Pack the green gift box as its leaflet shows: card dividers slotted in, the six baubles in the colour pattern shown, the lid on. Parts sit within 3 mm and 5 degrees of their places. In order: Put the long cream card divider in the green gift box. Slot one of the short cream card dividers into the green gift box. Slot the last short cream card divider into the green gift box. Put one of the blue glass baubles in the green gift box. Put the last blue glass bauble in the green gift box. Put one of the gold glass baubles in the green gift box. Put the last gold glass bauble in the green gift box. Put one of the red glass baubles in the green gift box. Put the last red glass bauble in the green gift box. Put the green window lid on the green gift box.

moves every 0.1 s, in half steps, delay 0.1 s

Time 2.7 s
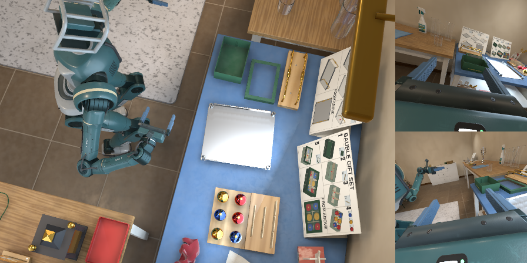C570 R464896417535507594594494466110e380930365 L472894569595506470470495405110e369945577

hold
R500496500 L500496500
R500488500e500488500 L500488500e500488500
R500478500e499476501 L500478500e499476499
R500468500e499466501 L500468500e497466497
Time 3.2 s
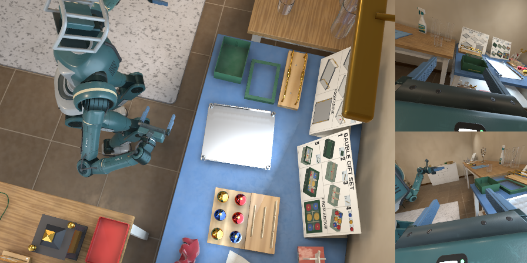C570 R464894417534507594594494466110e380927365 L472891569595506470470495405110e369943577

R500460500e500460500 L500460500e500460500
R500450500e503456497 L500450500e504456504
R500448500e504456496 L500448500e507454507
R500454500e501458499 L500454500e503458503
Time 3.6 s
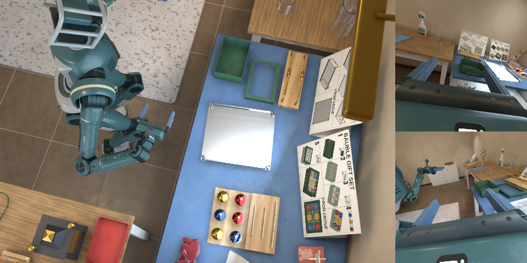C570 R464883417534507594594494466110e380918365 L472881569595506470470495405110e370933578

R500460500e500458500 L500460500e500458500
R500460500e499458501 L500460500e500458500
R500458500e500458500 L500458500e500458500
R500456500e500458500 L500458500e500458500
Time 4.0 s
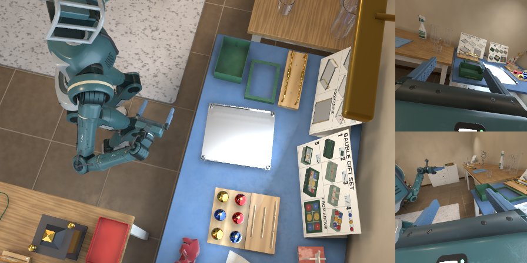C570 R464874417535507594594494466110e380909365 L472872569595506470470495405110e370924578

R500456500e500458500 L500456500e501458501
R500460500e499460501 L500460500e499458499
R500462500e499458501 L500460500e499458499
R500460500e499458501 L500460500e499458499
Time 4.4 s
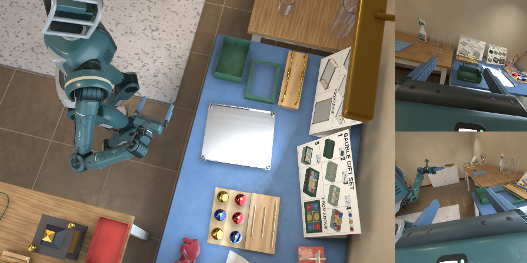C570 R464865417534507594594494466110e380900365 L472863569595506470470495405110e370915578

R500456500e500458500 L500456500e500458500
R500456500e501458499 L500456500e501458501
R500460500e500460500 L500460500e500460500
R500462500e499460501 L500462500e499460499
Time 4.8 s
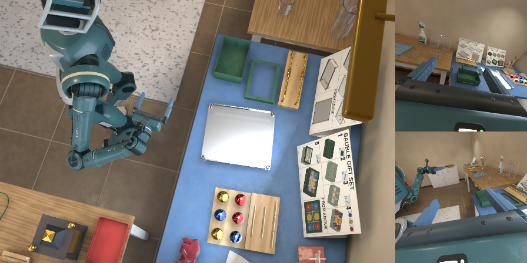C570 R464856417534507594594494466110e380890365 L472854569595506470470495405110e370906578

R500460500e499460501 L500460500e499460499
R500460500e499460501 L500460500e499460499
R500466500e497462503 L500466500e495462494
R500476500e494468505 L500476500e492468491
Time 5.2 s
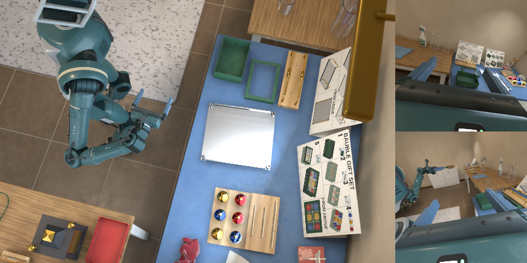C570 R464848417535507594594494466110e380882365 L472845569595506470470495405110e369897577

R500488500e497482503 L500488500e495482494
hold
hold
hold
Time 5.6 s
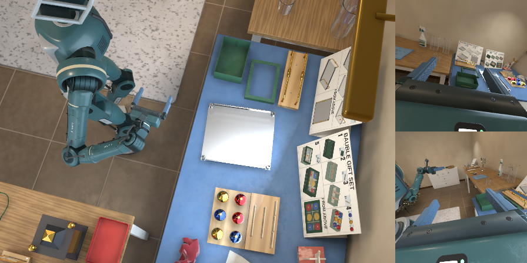C570 R464846417535507594594494466110e379880366 L472844569595506470470495405110e368895577

hold
B501500498
B503499494
B506497487
B509494479
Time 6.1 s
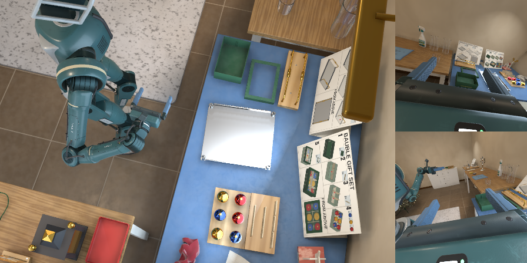C570 R464846416536507593593494465110e379880365 L474844568595506469469495405110e372895577

B512493472
B515491465
B518490458
B520488452
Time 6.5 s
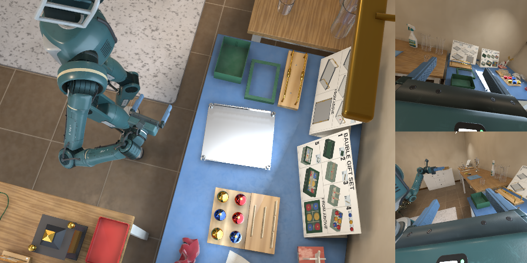C570 R464846406544507589590494456110e374880362 L488844556592506460460495408110e389895573

B523487447
B525485441
B527483436
B529482432
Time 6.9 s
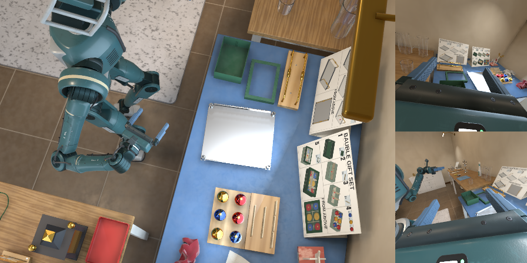C570 R462846387558507581581494442110e365880359 L511844531584506445446495416110e416895564

B530481428
B532480424
B533479421
B534479419
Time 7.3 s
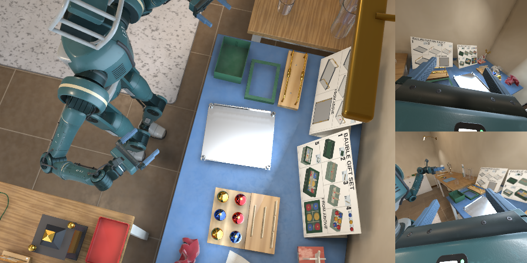C570 R454846363575507566566494425110e353880357 L533844493569506428429495430110e450895545

B534478417
B535478416
B535478416
B535478416
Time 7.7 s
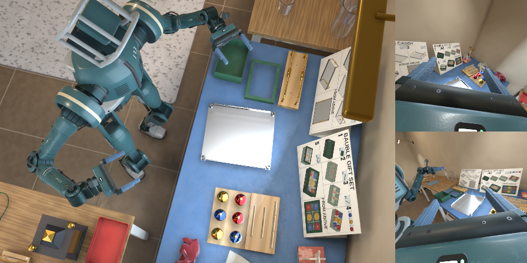C570 R439846338589507545546494411110e340880358 L548844444549506413413495450110e480895516

B535478417
B534478418
B533479420
B532480423
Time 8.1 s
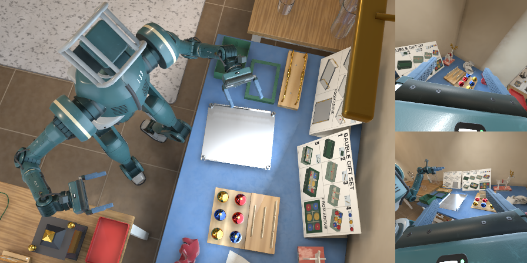C570 R418846319597507522522494403110e327880363 L550844394526506404404495473110e502895481

B531481426
B530482430
B528483434
B526484439
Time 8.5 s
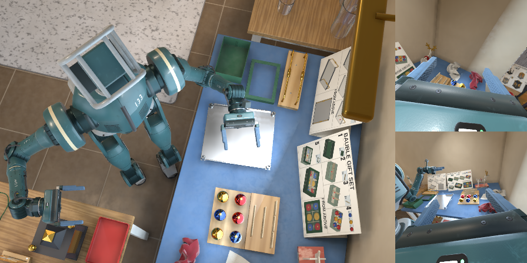C570 R396846306600507500500494400110e317880369 L542844351505506400400495495110e514895447

B524486444
B521487450
B519489456
B516491463
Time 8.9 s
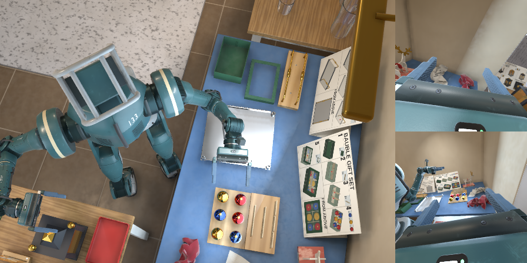C570 R379846300598507484484494401110e311880374 L529844320488506401401495511110e518895422

B513493469
B510494476
B507496483
B504498491
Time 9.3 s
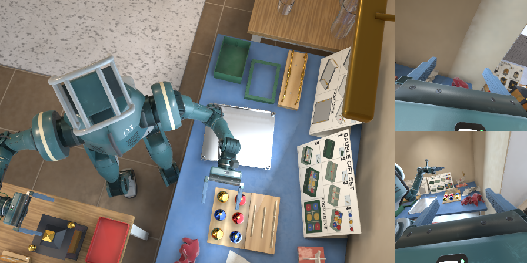C570 R369846298597507475475494403110e309880378 L521844305480506402402495520110e518895409

hold
hold
hold
hold
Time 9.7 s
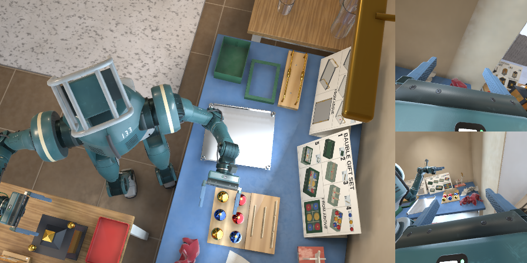C570 R368846298596507474475494403110e309880378 L520844304479506402402495521110e518895408

L516518485504500499460
L534538469510498496460
L550554457514498495460
L562564452519498494460
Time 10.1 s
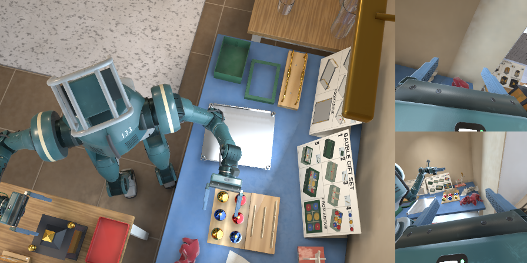C570 R368846298596507474475494403110e309880378 L525849300480511403402496520093e521893406

L569572454522498494460
L571574460523496493460
L573576467523498493460
L572578470523498493464
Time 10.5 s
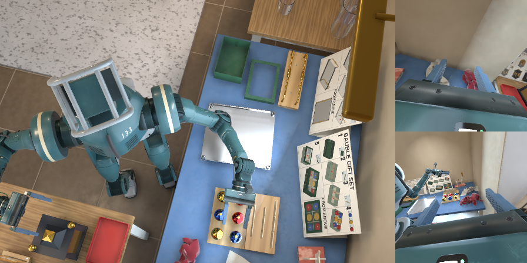C570 R368846298596507474475494403110e309880378 L540864290482527405402497518057e528889402

L572582475525498491500
L572584481525500491500
L571584490526500493500e523480471
L572584497529500493500e520480468
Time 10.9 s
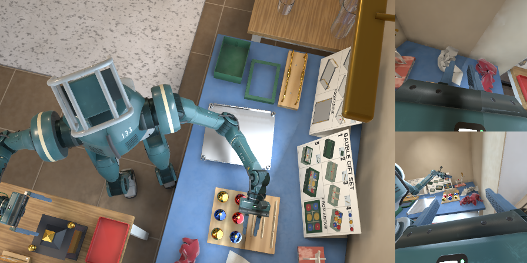C570 R368846298596507474474494403110e309880378 L555882285484545412402500518025e534884396

L572586505529500493500
L572584514529500493500
L570584523527502494500
L565586530527502494500
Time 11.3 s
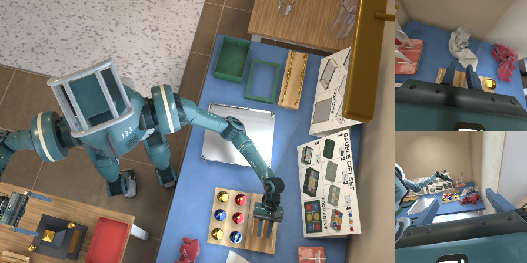C570 R368846298596507474474494403110e309880378 L571901286486563423402500518025e539878390

L552590531523500496500
L540590526517500498500
L523576517510500499500
L508556506504500499500
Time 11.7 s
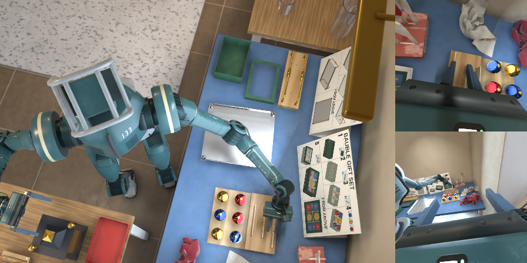C570 R368846298596507474474494403110e309880378 L582920292486574434402499520025e539877384

L501530501
hold
L500500500
hold
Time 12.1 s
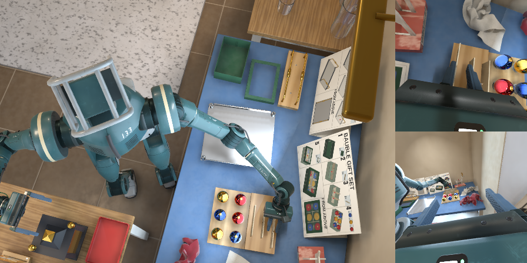C570 R368846298596507474475494403110e309880378 L582925292487574434402500520025e538878383

hold
hold
L511508509500496500500
L519516515497494500500
L515526514
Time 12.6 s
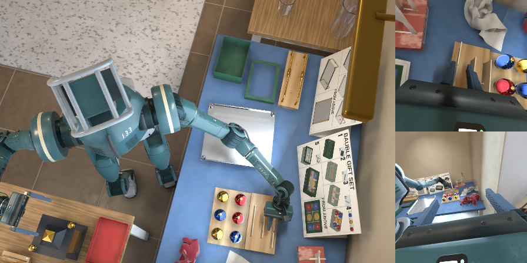C570 R368846298596507474475494403110e309880378 L584927294488574433401500517025e538878384

L505534506
L501534501
L500528500
L500516500
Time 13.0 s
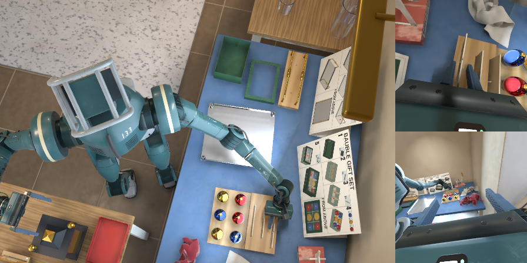C570 R368846298596507474475494403110e309880378 L585934295488573433401500517025e537879382

hold
hold
L500502500500500500474
hold
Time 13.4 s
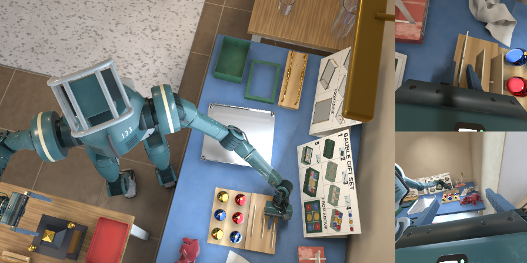C570 R368846298596507474475494403110e309880378 L585935295489573433401500517023e537879381

L500500500
hold
hold
hold
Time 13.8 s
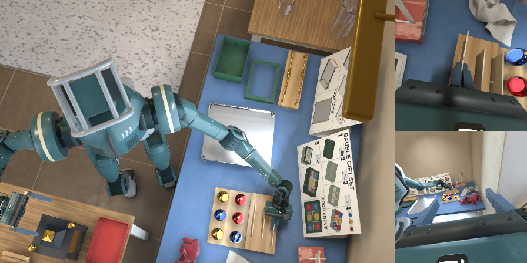C570 R368846298596507474475494403110e309880378 L585935295489573433401500517002e537879381

L500498500
L500490500e497502503
L500478500e500502506
L500470500
L500462500
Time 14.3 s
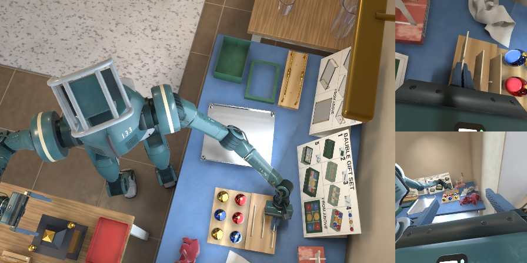C570 R368846298596507474475494403110e309880378 L585932295489573433401500517002e537879383

L501440499
L499420501
L480414507501504501500
L460418515501508501500e512490546
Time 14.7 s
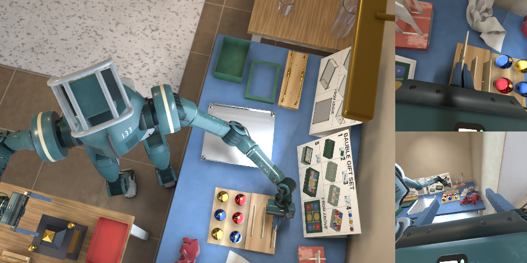C570 R368846298596507474475494403110e309880378 L584917295489574433401500517002e541876389

L435442526500514500500e501502558
L415466537499518501500e492508566
L404478540499520501500e488508565
L402480540501522501500e487506560
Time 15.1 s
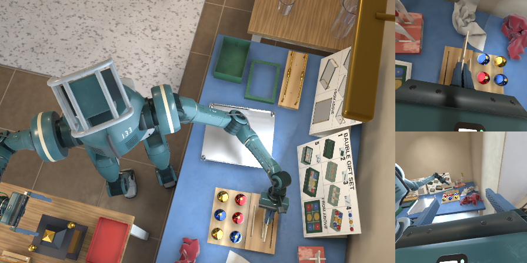C570 R368846298596507474475494403110e309879378 L569906301482574435404500527002e540877403

L402482540501522501500e486506553
L403480542500522503500e483506550
L403480542500522503500e482506546
L404482540500520500500e481506541
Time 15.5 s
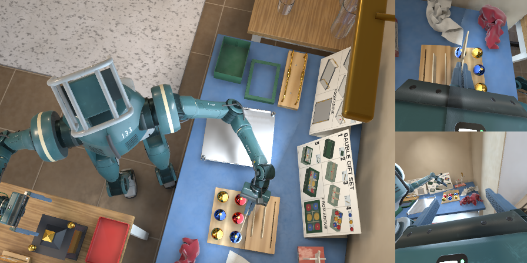C570 R368846298596507474475494403110e309879378 L548902310472574439409500542002e536878414

L404482540500520500500e481506539
L403482542501520501500e481506536
L404486540500520503500
L415496537500520503500
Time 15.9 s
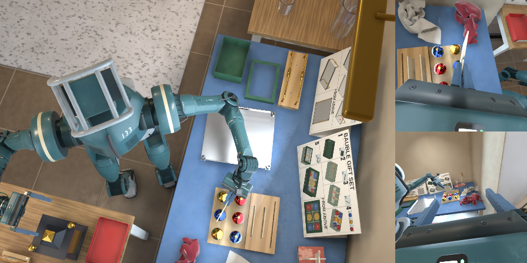C570 R368846298596507474475494403110e309880378 L527898319464575444416500554002e532879422

L444516524500514500500
L473532511500506500500
L490524504
L499510501
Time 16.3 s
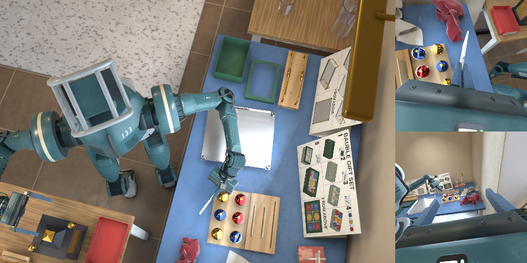C570 R368846298596507474475494403110e309880378 L517902324459574447421500561002e529880425

hold
hold
hold
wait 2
B498501501
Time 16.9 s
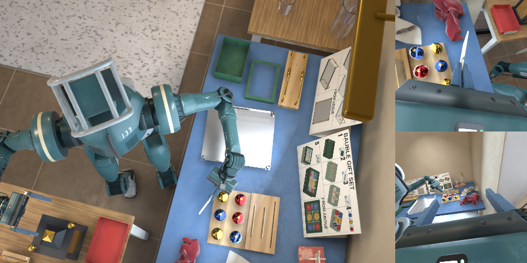C570 R368846298596507474475494403110e309880378 L517902324459574447421500561002e529880425

B493504503
B487507506
B479511510
B472515513
